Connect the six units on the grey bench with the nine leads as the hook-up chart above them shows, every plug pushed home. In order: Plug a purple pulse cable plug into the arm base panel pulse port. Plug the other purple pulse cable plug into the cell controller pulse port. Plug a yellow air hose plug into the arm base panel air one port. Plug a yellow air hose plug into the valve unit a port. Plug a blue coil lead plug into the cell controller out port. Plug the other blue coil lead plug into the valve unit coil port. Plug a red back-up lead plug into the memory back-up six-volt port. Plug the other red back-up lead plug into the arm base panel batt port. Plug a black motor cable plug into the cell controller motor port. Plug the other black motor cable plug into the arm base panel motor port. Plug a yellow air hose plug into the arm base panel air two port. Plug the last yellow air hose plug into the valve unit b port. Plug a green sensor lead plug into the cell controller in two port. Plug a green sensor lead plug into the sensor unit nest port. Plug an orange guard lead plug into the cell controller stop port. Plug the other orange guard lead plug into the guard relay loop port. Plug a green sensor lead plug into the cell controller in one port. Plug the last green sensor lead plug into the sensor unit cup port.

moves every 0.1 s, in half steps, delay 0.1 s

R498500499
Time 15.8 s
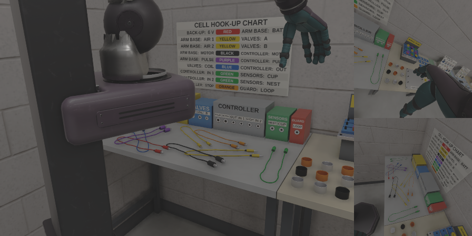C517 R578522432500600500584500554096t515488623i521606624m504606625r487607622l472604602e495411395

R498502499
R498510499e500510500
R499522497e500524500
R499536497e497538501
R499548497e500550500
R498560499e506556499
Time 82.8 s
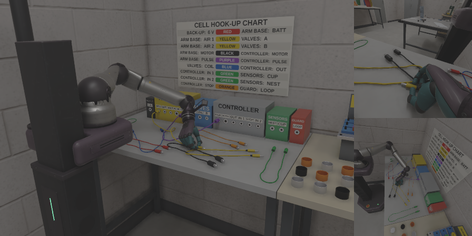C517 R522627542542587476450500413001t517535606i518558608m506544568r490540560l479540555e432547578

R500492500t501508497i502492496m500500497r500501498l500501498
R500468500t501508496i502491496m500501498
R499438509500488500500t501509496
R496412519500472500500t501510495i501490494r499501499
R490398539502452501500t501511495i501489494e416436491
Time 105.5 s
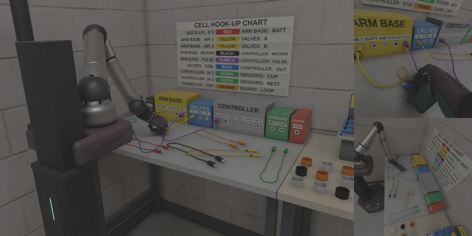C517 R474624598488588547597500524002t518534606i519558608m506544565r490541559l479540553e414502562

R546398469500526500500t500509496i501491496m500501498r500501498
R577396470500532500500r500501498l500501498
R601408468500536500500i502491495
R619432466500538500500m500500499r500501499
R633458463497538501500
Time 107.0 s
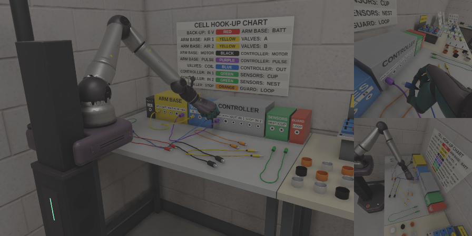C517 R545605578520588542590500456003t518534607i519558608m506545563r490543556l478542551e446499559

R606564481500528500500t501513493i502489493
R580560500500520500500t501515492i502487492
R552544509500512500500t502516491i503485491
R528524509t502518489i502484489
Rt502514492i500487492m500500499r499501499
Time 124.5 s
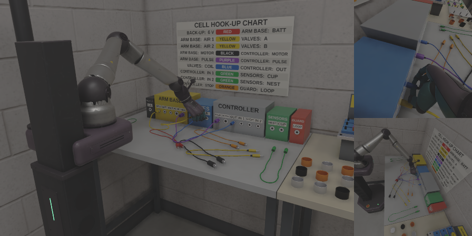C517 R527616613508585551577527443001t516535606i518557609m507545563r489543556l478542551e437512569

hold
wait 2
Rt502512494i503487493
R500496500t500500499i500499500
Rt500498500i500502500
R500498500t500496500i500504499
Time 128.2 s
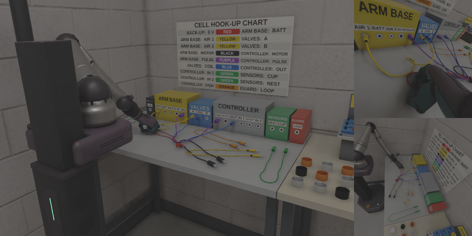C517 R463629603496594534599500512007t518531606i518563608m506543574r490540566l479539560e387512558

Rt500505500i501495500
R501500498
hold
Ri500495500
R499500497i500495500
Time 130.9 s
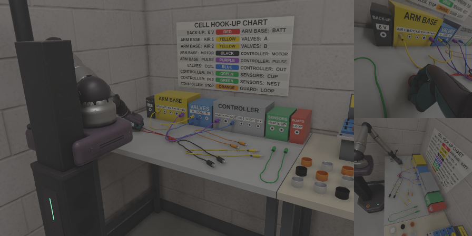C517 R441629617491594533596500527000t518538607i519551608m506544563r490542556l478541551e375516551

R440500537500486500500r499501499
R440500537500486500500
R443500536500488500500
R444500534500488500500
R448500532500490500500
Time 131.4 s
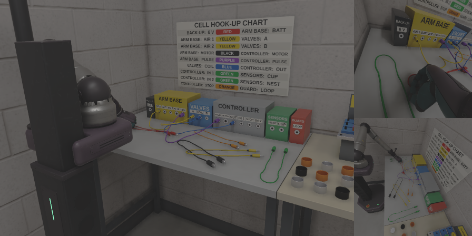C517 R429629625488594532594500535000t518538607i519551608m506545563r489543556l478542551e372518548

R458500525500492500500
hold
hold
R496500502
hold
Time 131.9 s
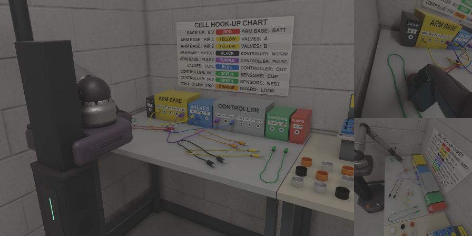C517 R424629628487594531592500538000t518538607i519551608m506545563r489543556l478542551e370519548

hold
hold
hold
hold
R501478498502498501500
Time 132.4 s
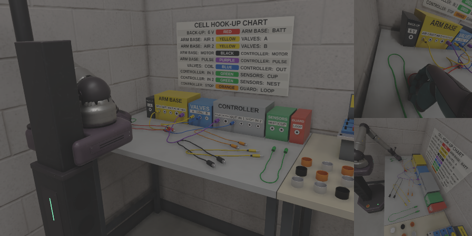C517 R424629628487594531592500538000t518538607i519551608m506545563r489543556l478542551e370519548

R505452496502492501500t501509495i502492494m500500501r500500501l500500501
R520422492502478501500t500498500i500506498m500500502r500499504l501498503
R542406485500462500500t499487501i498518500m500497508r501498509l501498507
R575418472500446500500t499482500i498521500m500499506r500499505l501498507e662360515
R601440463501434498500i498516501e701376526
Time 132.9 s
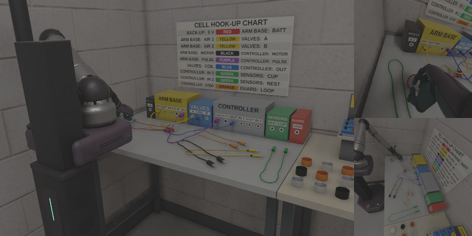C517 R429616626482594529585500553011t517528607i518566608m506543569r490541563l479539557e384501547

R617476455500426500500m500501505r500500502e721414537
R615508453502426501500t500498500m500500505l500500501e720456541
R595546459501434503500e680506552
R566574468501448503500r500500502
R536582479501466503500
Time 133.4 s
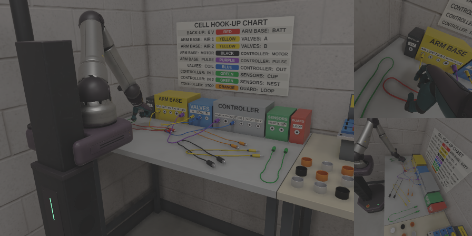C517 R449618618472594518553500585022t517521607i517573608m506544574r490541565l478539559e421493556

R518574488r500499501
R509548494502492501500
R505526496
hold
hold
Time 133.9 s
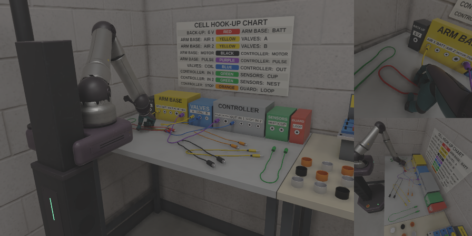C517 R451628617470594516545500589022t517521607i517573608m506544574r490540566l478539559e425502563

hold
R499500497t500505500i500495500
hold
Ri500495500
Ri501495500
R501500498t500501500i500495500
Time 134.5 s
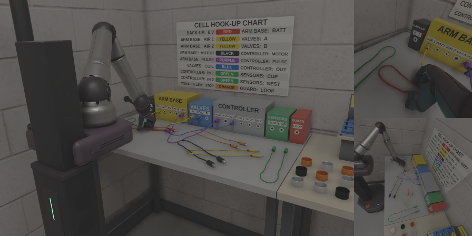C517 R451629617470594516545500589015t517526607i517568608m506544574r490540566l478539559e425502563

Rt501502500i501495500
Rt501503500i501495500
Rt501504500i501495500
Rt500504500i500495500
Ri500495500
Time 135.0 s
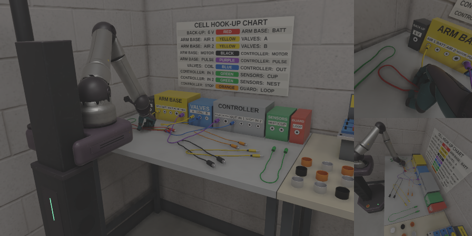C517 R451629617470594516545500589008t518529607i518560608m506544574r490540566l478539559e425502563

Rt499503500i500495500
Rt500503500i501495500
Rt500504500i501495500
Rt500504500i501495499
Rt500504500i501495499
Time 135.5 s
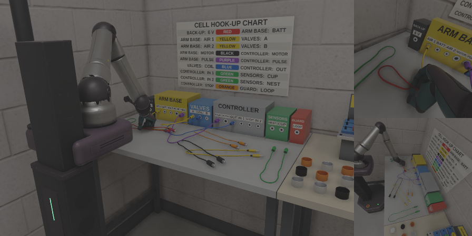C517 R451629617470594516545500589000t518534607i519553608m506544574r490540566l478539559e425502563

Rt500504500i501495498
Rt500504500
R499500494t500500499i500499499
R495500479500498500500t500504497i500495496m500500499r500500499l501500499
R487500462500496500500t501509495i501491494m500500497r500500497l501500497
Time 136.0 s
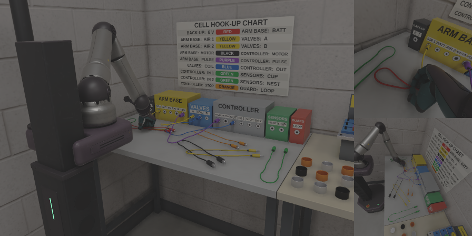C517 R451629617470594516545500589000t518536607i520551608m506544574r490540566l478539559e425502563

R484498445500492500500t501507497i501493496
R482498439500492500500t500505498i501494497m500500497r500500497e486494495
R483498437500490500500m500500497r500500497l501500498e488496496
R481498436500492500500m500500497l501501498
R480498437500490500500t501506497m500500497r500500497l500501498
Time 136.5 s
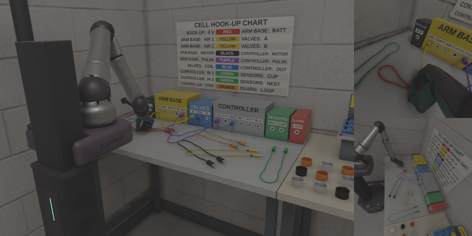C517 R448629607469594514541500591000t517536606i519551608m506544570r490540562l479539556e423500562

R481500436500492500500i502493496m500500497r500500497l500500498
R479500436500490500500m500500497l500500498
R476500437500490500500t501507497m500500497r500501498l500501498
R473498437500490500500m500500497r500501498l500501498e488500499
R472498439499490502500i502493495e488502499
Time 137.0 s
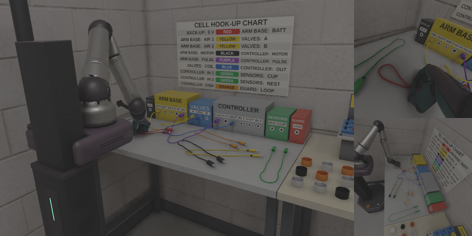C517 R444629595469594512535500594000t518536606i519550608m507544565r490540558l479541552e422500562

R469500439499490502500t501508496m500501498r499501499l500501499
R468500441502490501500i502492495
R465500442500490500500r500502499
R465500442500490500500
R462500442500488500500t501509495i502491494
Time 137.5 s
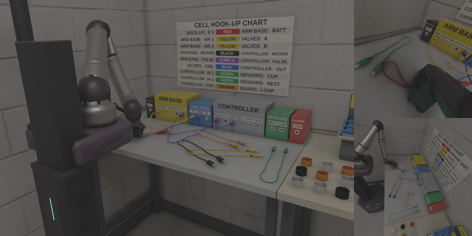C517 R438629583467594510529500596000t518536606i519550608m507545563r490542556l478542551e419500562

R466498444500490500500r499501499e484510501
R467498446500490500500e483510503
R471498451500492500500t501510495e483512503
R479500464
R489500480502496501500i502490494
